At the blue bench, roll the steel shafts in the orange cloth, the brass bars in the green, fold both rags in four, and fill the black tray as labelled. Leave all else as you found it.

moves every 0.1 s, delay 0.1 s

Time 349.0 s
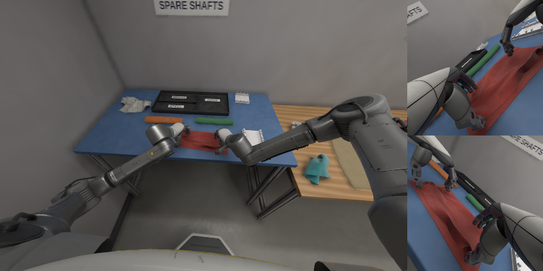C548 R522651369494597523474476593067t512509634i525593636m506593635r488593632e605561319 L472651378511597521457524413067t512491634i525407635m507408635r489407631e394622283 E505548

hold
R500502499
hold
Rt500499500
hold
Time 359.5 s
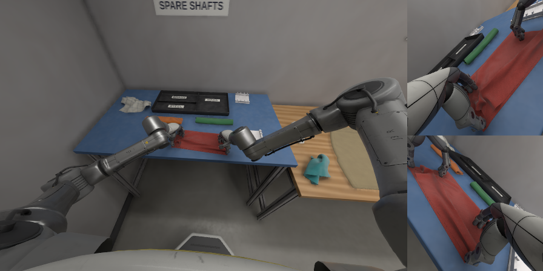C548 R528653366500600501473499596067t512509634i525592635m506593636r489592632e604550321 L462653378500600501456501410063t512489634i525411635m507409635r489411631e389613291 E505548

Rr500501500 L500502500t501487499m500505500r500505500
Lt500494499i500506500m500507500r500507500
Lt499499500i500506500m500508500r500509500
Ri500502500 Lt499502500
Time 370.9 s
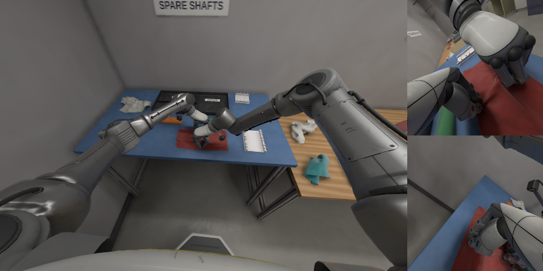C548 R495653367497600500400497507000t517538633i524549634m506551634r489552632e577549329 L497654395503600500400503508000t516464634i524451634m506451633r489449631e426592327 E505548

Rt505537482 Lt505461481i494520489
Rt504535482 Lt505461481m498510495
Rt504535483 Lt505462482
Rt504535483 Lt505463482
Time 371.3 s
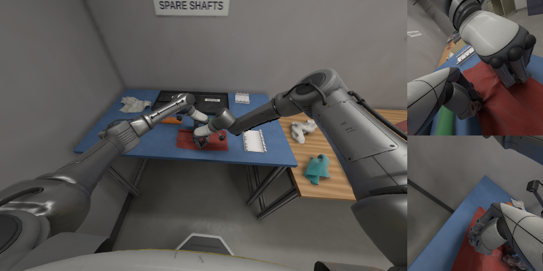C548 R495653367497600500400497507000t517541633i525550634m507551635r489552632e577549329 L497654395504600500400504508000t517461633i525449635m506451634r489449631e426592327 E505548

Rt504535483 Lt505463482
Rt504535482 Lt505463481
Rt504535482i493480489 Lt505463481
Rt504535482 Lt505463481
Rt504535482 Lt505463481
R500501499t504536482 L500500499t505463481
Rt504536482 Lt505463481
Rt504536482 Lt505463481
R501501499t504536481 Lt505463481
Rt504536481 Lt505463481
Rt504536481 Lt505463481
Rt504536481 Lt505463481
Rt504536481 Lt505463481
Rt504536481 Lt505463481
Rt504536481 Lt505463481
Rt504536481 Lt505463481
Rt504536481 Lt505463481
Rt504536481 Lt505463481
Rt504536481 Lt505463481
Rt504536481 Lt505463481
R500500499t504536481 Lt505463481
R500499499t504536481 Lt505463481
R501498500t504536481 Lt505463481
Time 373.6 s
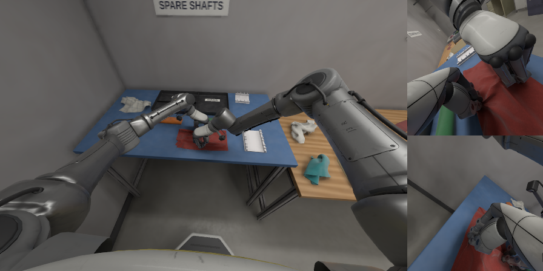C548 R495653367497600500400497507000t517541633i525550634m507551635r489552632e577549329 L497653395504600500400504508000t517460633i525448635m506451634r489449631e426592326 E505548

R501498501t504536481 Lt505463481
R501498503t504536481 Lt505463481
R501498505t504536481 Lt505463481
R501499505t504536481 Lt505463481
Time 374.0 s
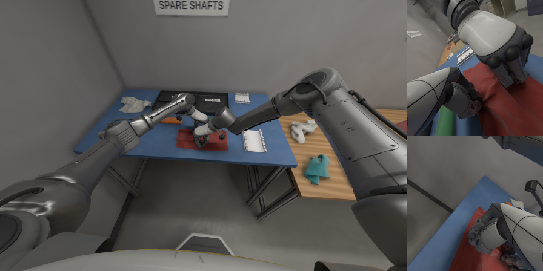C548 R495652368497600500400497507000t517541633i525550634m507551635r489552632e577548329 L497653395504600500400504508000t517460633i525448635m506451634r489449631e426592326 E505548

R501500505t504536481 Lt505463481
R501500504t504536481 Lt505463481
R500499503t504536481 Lt505463481
Rt504536481 Lt505463481
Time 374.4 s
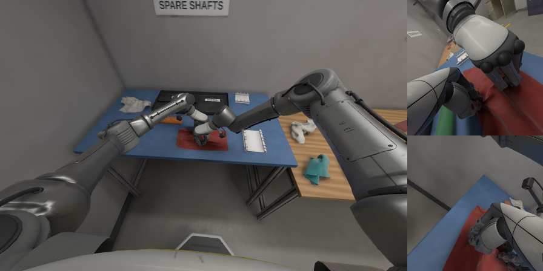C548 R495653370497600500400497507000t517541633i525550634m507551635r489552632e576549329 L497653395504600500400504508000t517460633i525448635m506451634r489449631e426592326 E505548

Rt504536481 Lt505463481
Rt504536481 Lt505463481
Rt504536481 Lt505463481
Rt504536481 Lt505463481
Rt504535483i493480489 Lt505463481
Rt502524490i497490495m499497497r500506501 Lt505463481
Rt499501498i500510501m500513500r500515501 Lt505463481
Rt497485501i500522501m500521501r500518500 Lt505463481
Rt497481501i498525500m499518500r500521500 Lt505463481
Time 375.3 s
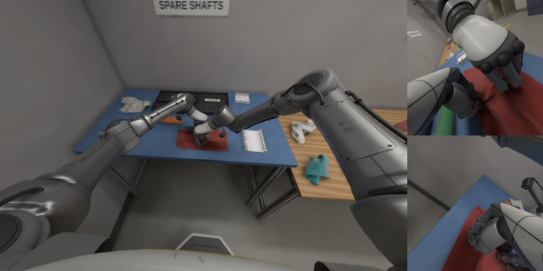C548 R495653370497600500400497507000t517542632i527556635m507558635r489561632e576549329 L497653395504600500400504508000t517460633i525448635m506451634r489449631e426592326 E505548

Rt497483502i499519500m499515500r500512499 Lt505463481
Rt499494501i499508500m499507500 Lt505463481
Ri499501500r500501499 Lt505463481
Rt500501500r500501500 Lt505463481
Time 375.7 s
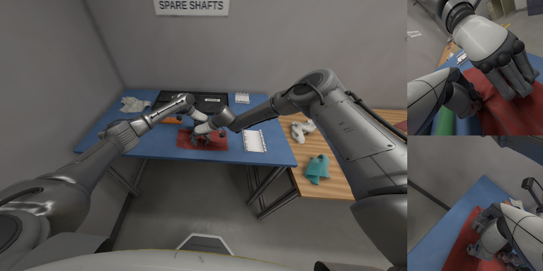C548 R495653370497600500400497507037t514524634i525577635m506576635r489576631e576549329 L497653395504600500400504508000t517460633i525448635m506451634r489449631e426592326 E505548

Lt505463481
Lt505463481
Lt505463481
R501499499 Lt505463481
Lt505463481
R500498499 Lt505463481
R500497499 Lt505463481
R500497498500501500500 Lt505463481
R501496497500502500500 Lt505463481
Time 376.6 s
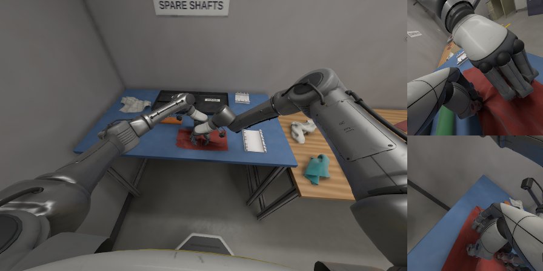C548 R495652370497600500400497507036t514525634i525577635m506577636r489577631e576548329 L497653395504600500400504508000t517460633i525448635m506451634r489449631e426592326 E505548

R500494497500503500500 Lt505463481
R500494497501504500500 Lt505463481
R500495495500505500500 Lt505463481
R501497493500506500500 Lt505463481
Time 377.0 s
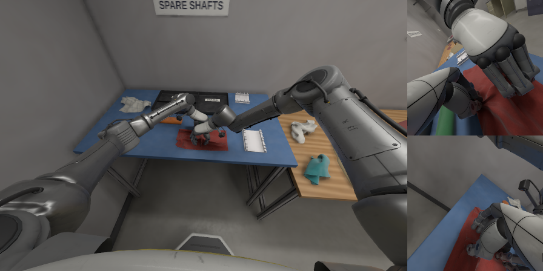C548 R495650369497600500401497512036t514525634i525577635m506577636r489577631e578546329 L497653395504600500400504508000t517460633i525448635m506451634r489449631e426592326 E505548

R500499492500506500500 Lt505463481
R500501491500507500500 Lt505463481
R499501491500507500500 Lt505463481
R500501492501506500500 Lt505463481
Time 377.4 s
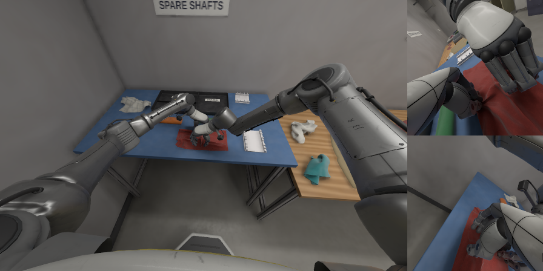C548 R495650366497600500402497522036t514525634i525577635m506577636r489577631e580546328 L497653395504600500400504508000t517460633i525448635m506451634r489449631e426592326 E505548

R500500493500504500500 Lt505463481
R500500496 Lt505463481
Lt505463481
Lt505463481
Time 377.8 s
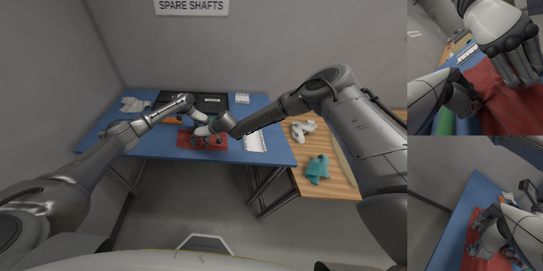C548 R495651365497600500404497526036t514525634i525577635m506577636r489577631e581546328 L497653395504600500400504508000t517460633i525448635m506451634r489449631e426592326 E505548

Lt505463481
Lt505463481
R500501499 Lt505463481
R500503499501499500500 Lt505463481
R501505499501498500500 Lt505463481
R501507499500498500500 Lt505463481
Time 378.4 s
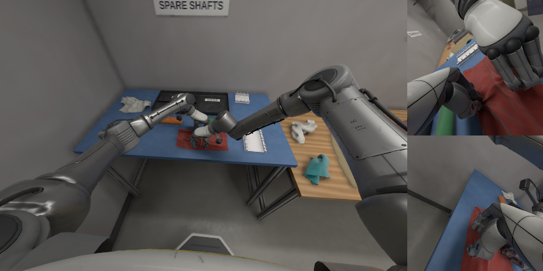C548 R495652365497600501403497525036t514525634i525577635m506577636r489577631e581547328 L497653395504600500400504508000t517460633i525448635m506451634r489449631e426592326 E505548

R501506499500498500500 Lt505463481
R501504499 Lt505463481
R501503499500499500500 Lt505463481
L501500499t505463481
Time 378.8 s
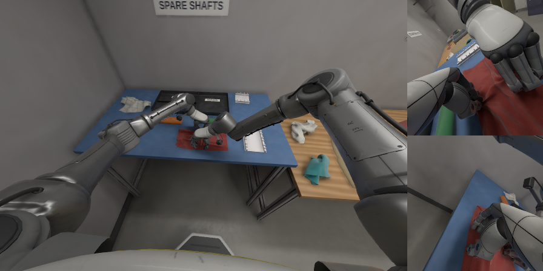C548 R495653365497600501403497523036t514525634i525577635m506577636r489577631e581549328 L497653395504600500400504508000t517460633i525448635m506451634r489449631e426592327 E505548

Lt505464481
Lt505464481
Lt505464481
Lt505464481
Rt500502500i500498500m500497499r500497500 Lt505464481
Rt501504500i500496500m500495500r500495500 Lt505464481
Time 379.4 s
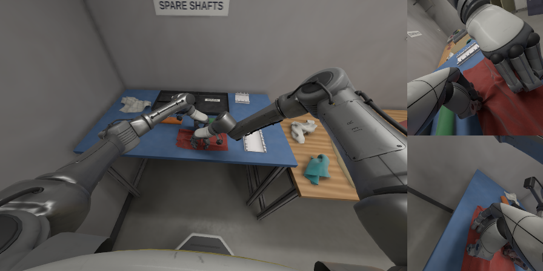C548 R495653365497600501403497523035t514525634i525577635m506577636r489577631e580548329 L497653395504600500400504507000t517460633i525448635m506451634r489449631e426592327 E505548

Rr500495500 Lt505464481
Ri500496500m500496500r500495500 Lt505464481
Rt501504500i500496500m500495500r500495500 Lt505464481
Ri500496500m500495500r500495500 Lt505464481
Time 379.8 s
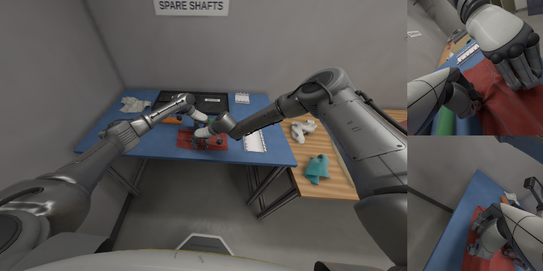C548 R495653365498600501403498523029t515526634i525572635m506572635r489571631e580548329 L497653395503600500400503507000t517460633i525448635m506451634r489449631e426592327 E505548

Rt500501500i500496500m500495500r500495500 Lt505464481
Ri500496500m500495500r500495500 Lt505464481
Ri500496500m500495500r500495500 Lt505464481
Ri500496500m500495500r500495500 Lt505464481
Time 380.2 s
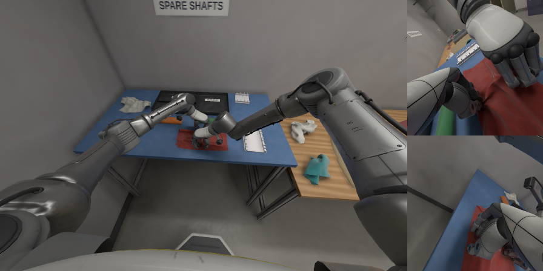C548 R495653365498600501403498523024t515526634i525567635m506565636r489564631e580548329 L497653395504600500400504507000t517460633i525448635m506451634r489449631e426592327 E505548

Rt500501500i500496500m500495500r500495500 Lt505464481
Ri500496500m500495500r500495500 Lt505464481
Ri500495500m500495500r500495500 Lt505464481
Ri500495500m500494500r500495500 Lt505464481
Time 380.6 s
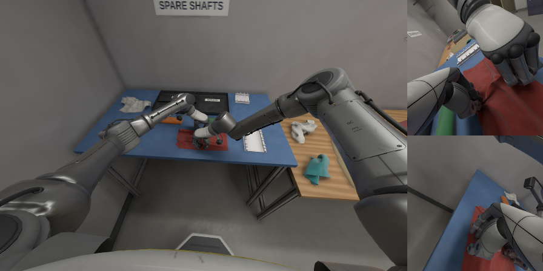C548 R495653365498600501403497523019t514526634i525562635m506560636r489558632e580548329 L497653395504600500400504507000t517460633i525448635m506451634r489449631e426592327 E505548

Ri500495500m500494500r500494500 Lt505464481
Ri500495500m500494500 Lt505464481
Ri500495500 Lt505464481
Ri500495499 Lt505464481
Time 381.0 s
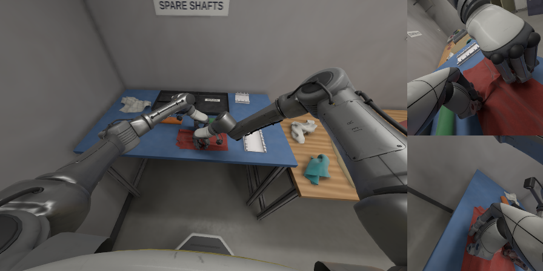C548 R495653365497600501403497523013t514525634i525556636m506553636r489552632e580548329 L497653395504600500400504507000t517460633i525448635m506451634r489449631e426592327 E505548

Rt502518497i499493497m500496498 Lt505464481
Rt504533490i497487493m500492495 Lt505464481
Rt506544482i495482490m499489493 Lt505464481
Rt504537483m499489494 Lt505464481
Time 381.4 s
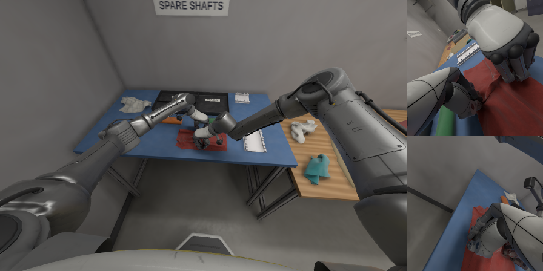C548 R495654365497600501403497523000t516536633i525548633m507550634r489551632e580549329 L497653395504600500400504507000t517460633i525448635m506451634r489449631e426592327 E505548

Rt504536483i495485492 Lt505464481
Rt504536483i495483491 Lt505464481
R501502499t504535483i495481490 Lt505464481
Rt504535483 Lt505464481
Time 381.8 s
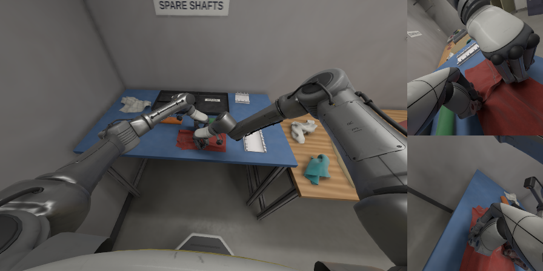C548 R495654365497600501403497522000t517542632i524548633m505549634r489551632e581549329 L497653395504600500400504508000t517460633i525448635m506451634r489449631e426592327 E505548

Rt503530484 Lt505464481
Rt503530484 Lt505464481
Rt503530484i494480489 Lt505464481
R501502500t503530484 Lt505464481
Rt503531484 Lt505464481
R501501500t503531484 Lt505464481
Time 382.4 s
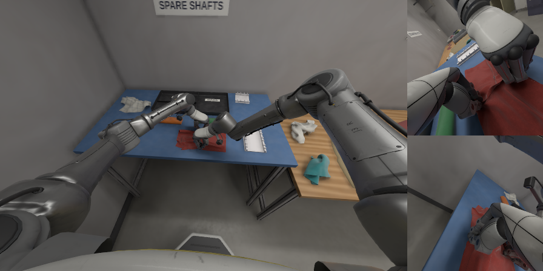C548 R495654365497600501403497522000t518544632i525550634m505549634r489551632e580549329 L497653395504600500400504508000t517460633i525448635m506451634r489449631e426592327 E505548

Rt503531484 Lt505464481
Rt503531484 Lt505464481
R501500499t503531484 Lt505464481
Rt503531484 Lt505464481
Rt503531484 Lt505464481
Rt503531484 Lt505464481
Rt503531484 Lt505464481
Rt503531483 Lt505464481
Rt503531483 Lt505464481
Rt503531483 Lt505464481
Rt503531483 Lt505464481
Rt503531483 Lt505464481
Rt503531483 Lt505464481
R501499499t503531483 L500499499t505464481
R501498499t503531483 L501498499t505464481
R501495499t503531483 L501495499t505464481
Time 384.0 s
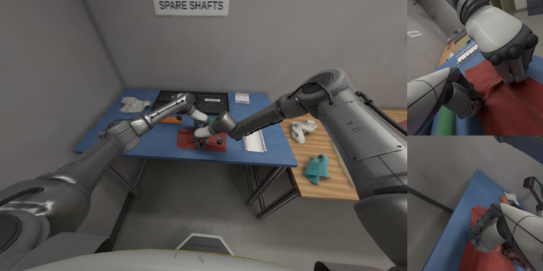C548 R495653365497600501403497523000t518545632i525551635m505549634r489551632e581548328 L497653395504600500400504507000t517460633i525448635m506451634r489449631e426592326 E505548

R501491499500499500500t503530483 L502490498t505464481
R502486498500498500500t503530483 L502485498t504464481
R503483498500498500500t503530484 L502484498t504466482
R503481498t503529484 L504482499t503470484
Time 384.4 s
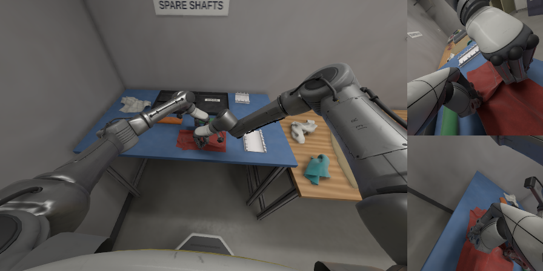C548 R496650365497600501402497521000t518546631i525551635m505548634r489551632e581546328 L498649395504600500400504507000t518454631i526448635m506456631r489449631e425591327 E505548

R505481498500499500500t503529484 L505481499t503470484
R507481498t503529484 L506480499t503470484
R507481497t503529484 L508480499t503470483
R507481497t503529484 L508481499t503470483
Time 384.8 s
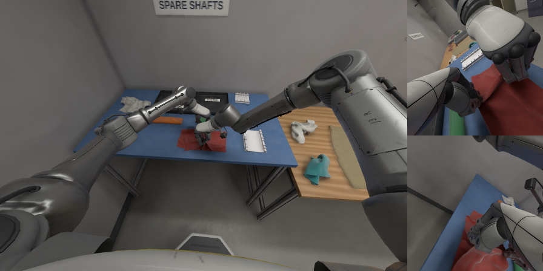C548 R498641364497600501402497520000t518546631i525551635m505548634r489551632e584537327 L501641395504600500400504507000t518454632i526447635m506456631r489449631e425587328 E505548

R508481497t503529484 L508482499t503470483
R507483497t503529484 L507482499t503470484
R506485497t503529484 L506484499t503470484
R505488497t503529484 L505487499t503470483
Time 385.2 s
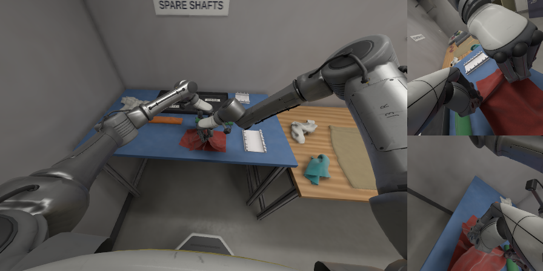C549 R501635364497600501402497520000t518546631i525551635m505548634r489551632e586532326 L503635395504600500400504508000t518454632i526447635m506456631r489449631e425585329 E505548

R503491498t503529484 L503491499t503470483
R502495498t503529484 L502494499t503470483
Rt503529484 Lt503470483
Rt503529484 Lt503470483
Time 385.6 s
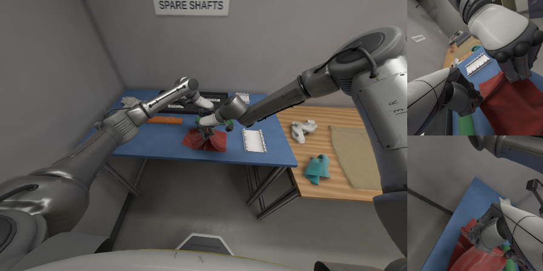C549 R502632364497600501402497520000t518546631i525552635m505548634r489551632e587528325 L505632395504600500400504507000t518453632i526447635m506456631r489449631e426583330 E505548

R500499499t503529484 Lt503470483
Rt503529484 Lt503470483
Rt503529484 Lt503470483
R500499498t503529484 Lt503470483
Rt503529484 Lt503470483
Rt503529484 Lt503470483
Rt503529484 Lt503470483
Rt503529484 Lt503470483
Rt503529484 Lt503470483
Rt503529484 Lt503470483
Rt503529484 Lt503470483
Rt503529484 Lt503470483
Rt503529484 Lt503470483
Rt503529484 Lt503470483
Rt503529484 Lt503470483
Rt503529484 Lt503470483
Rt503529484 Lt503470483
Rt503529484 Lt503470483
Rt503529484 Lt503470483
Rt503529484 Lt503470483
Rt503529484 Lt503470483
Rt503529484 Lt503470483
Rt503529484 Lt503470483
Rt503529484 Lt503470483
Rt503529484 Lt503470483
Rt503529484 Lt503470483
Rt503529484 Lt503470483
R500500499t503529484 Lt503470483
R500501500500499500500t503529484 Lt503470483
R501503501t503529484 L500497499t503470483
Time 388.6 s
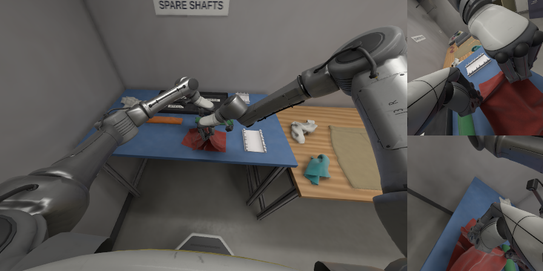C548 R502632364497600501402497519000t518546631i525552635m505548634r489551632e586529325 L504632395504600500400504507000t518453632i526447635m506456631r489449631e426583330 E505548

R501505502500499500500t503529484 L500496499t503470483
R501508503t503529484 L501495498t503470483
R502509504500499500500t503528484 L501495498t503470483
R502510504t503528484 L501495499t503470483
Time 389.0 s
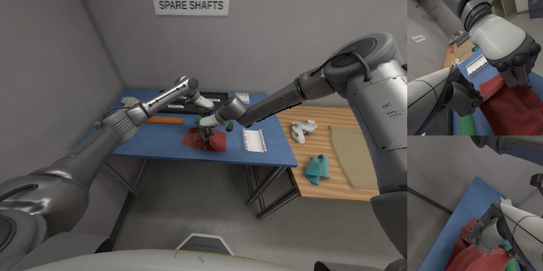C548 R502636365497600500402497518000t518547631i526552635m505547633r489551632e586532326 L505631395504600500400504507000t518453632i526447635m506456631r489449631e426582330 E505548

R502510504500498500500t503528484 L501495499t503470483
R501510504t503528485 L501495499t503470483
R501509505501499500500t503528485 L500495498t503470483
R501508504501499500500t503528485 L500495498t503470483
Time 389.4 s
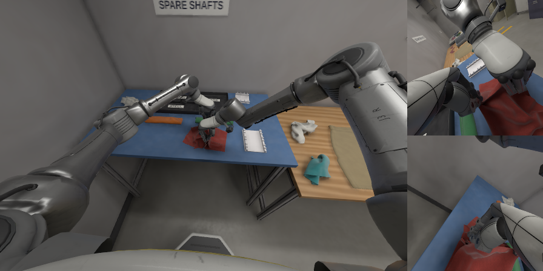C549 R503640368497600500401497516000t518547631i526552635m505546633r489551632e585536326 L505629396504600500400504507000t518453632i526447635m506456631r489449631e426582330 E505548

R501508503t503528485 L500496498t503470483
R501506502500499500500t503528484 L501497499t503470483
R501503501t503528484 L501498499t503470483
R500501500t503528484 Lt503470483
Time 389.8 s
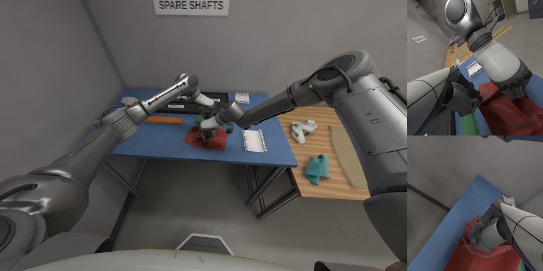C549 R503643369497600500401497515000t518547631i526552635m505546633r489551632e584539327 L505628396504600500400504508000t518453632i526447635m506456631r489449631e426581331 E505548

Rt503528484 Lt503470483
Rt503528484 Lt503470483
Rt503528484 Lt503470483
Rt503528484 Lt503470483
Rt503528484 Lt503470483
Rt503528484 Lt503470483
Rt503528484 Lt503470483
Rt503528484 Lt503470483
R499499497500499500500t503528484 Lt503470483
R498500496t503528484 Lt503470483
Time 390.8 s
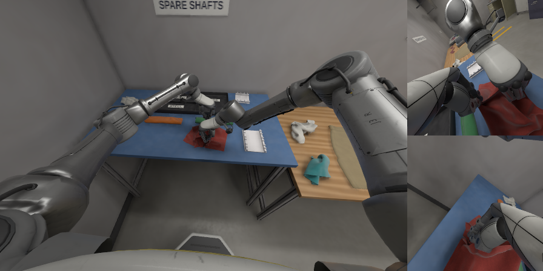C549 R503643369497600500401497514000t518547631i526552635m505546633r489551632e584539327 L505628396504600500400504507000t518453632i526447635m506456631r489449631e426581331 E505548

R496500495500498500500t503528484 Lt503470483
R496500495500498500500t503528484 Lt503470483
R496500495500498500500t503528484 Lt503470483
R497500496t503528484 Lt503470483
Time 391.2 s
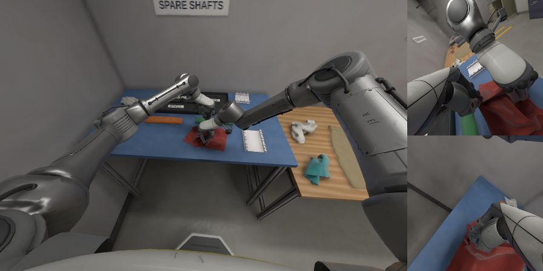C549 R501643368497600500401497512000t518547631i526552635m505546633r489551632e583539327 L505628396504600500400504507000t518453632i526447635m506456631r489449631e426581331 E505548

Rt503528484 Lt503470483
Rt503528484 Lt503470483
R500499498t503528484 Lt503470483
Rt503528484 Lt503470483
Rt502526486i493479489m500494496r500501500 Lt503470483
Rt500514493i496491495m501504499r500508501 Lt503470483
